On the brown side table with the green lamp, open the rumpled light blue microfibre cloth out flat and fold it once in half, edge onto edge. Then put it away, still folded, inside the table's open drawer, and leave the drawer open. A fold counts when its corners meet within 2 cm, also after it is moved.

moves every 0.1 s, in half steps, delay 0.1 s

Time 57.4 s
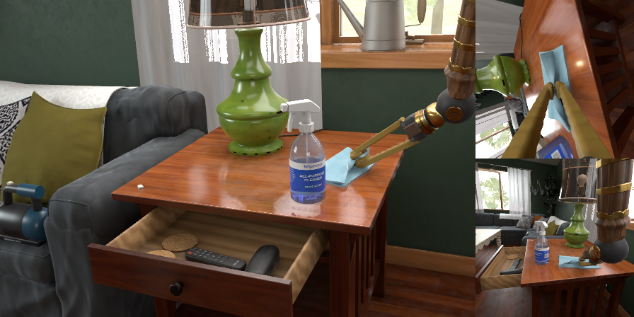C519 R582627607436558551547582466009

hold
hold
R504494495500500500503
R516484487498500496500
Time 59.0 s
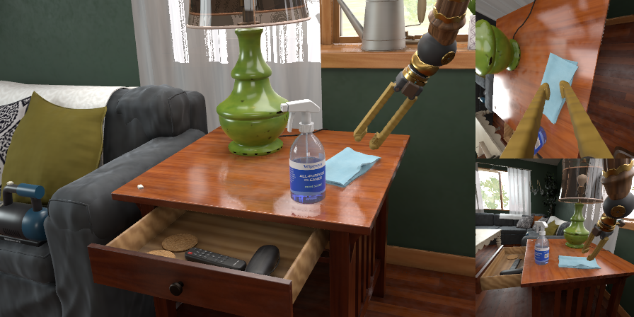C519 R588613610456585530588547496032

R501492520503474476500
R500496518499472480500
R503498519496468484500
R503500519495466487500
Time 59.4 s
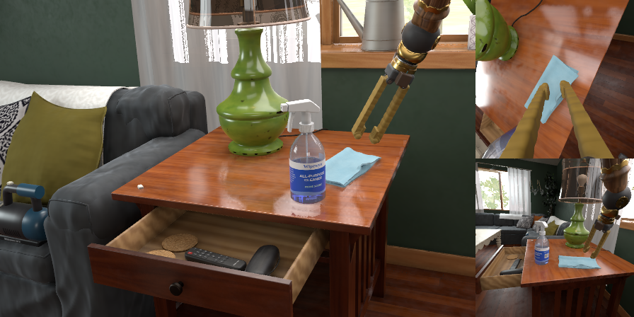C519 R589612615464591521593534515032

R501502520495466487503
R502504521495468487500
R501508524495468487500
R501508524497466486500
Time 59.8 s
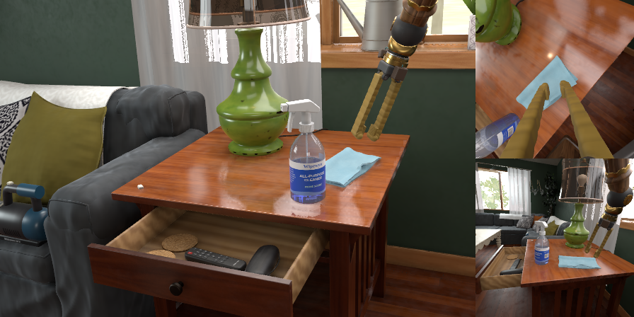C519 R589613619469595509589526537034

R500510522497466486500
R501508524495468487500
R503510523495468487500
R503510523497468486500
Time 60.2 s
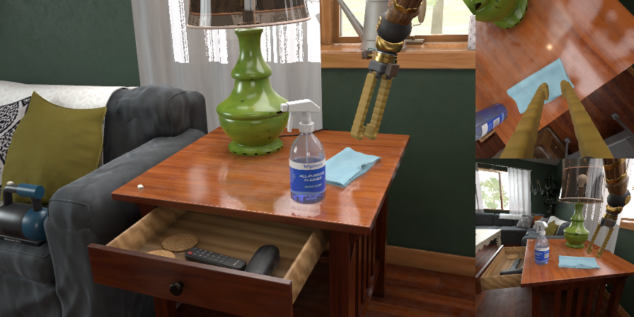C519 R590615624478598499580519558035

R501510524497466486503
R500508525495466487500
R501508524495470487500
R501506520499474489500
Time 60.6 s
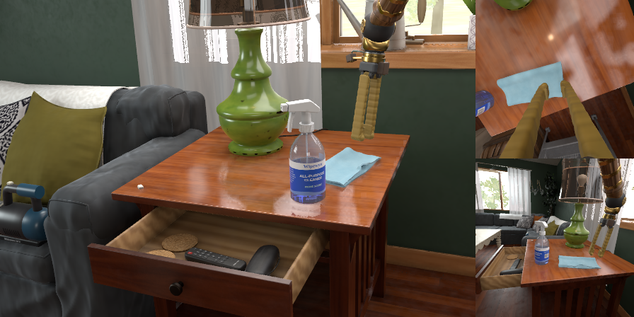C519 R590617630489599491565514575037

R502506512498482492500
R501500506500492496500
hold
hold
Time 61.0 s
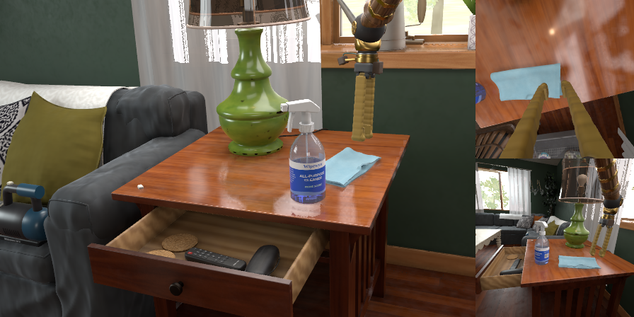C519 R591617631493599490559512580038

hold
hold
hold
R490502481502500499500
R480506458504500498500
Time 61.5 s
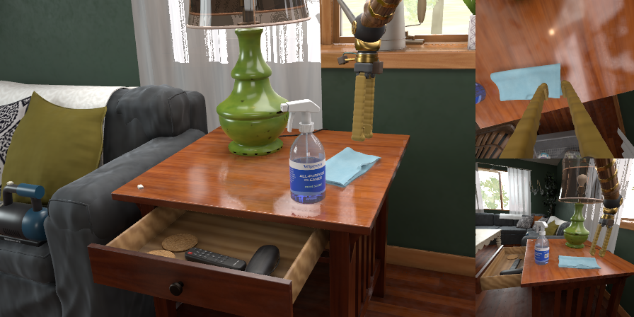C519 R590618630493599491559511580038

R469508433505500497500
R462510414506502495500
R457510405508502494500
R457512405508502494500
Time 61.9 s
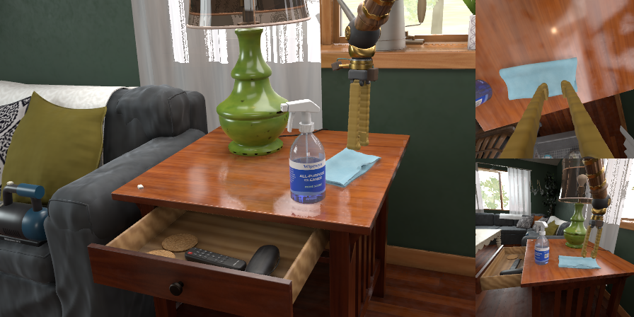C519 R582620613497600496560505580038

R462518414506502495500
R466524427504502495500
R477534451
R488540472
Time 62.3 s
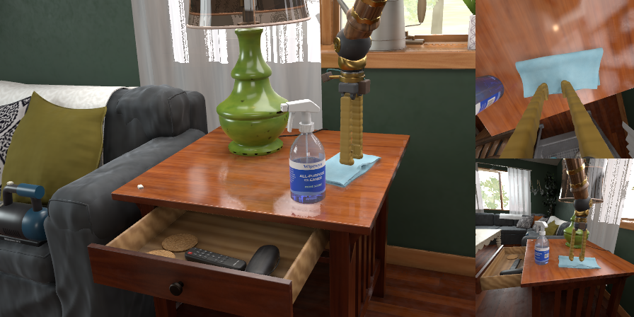C519 R575625598500600501561499579038

R502536495
R512522514
R523508531
R533502541
